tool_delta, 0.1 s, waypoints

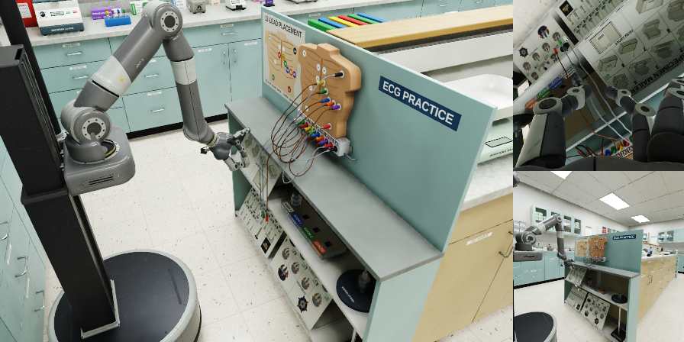R -81 853 1352, 57 72 38, 8 -51 85, 23, tips 0 -24 176, 30 121 160, 0 22 178, -30 125 156. Base. Camera 1580, -1 56 83, 100 2 0

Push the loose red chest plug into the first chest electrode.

R514492517500505483499t500500500i500505496m500500500r500500500 B500500500
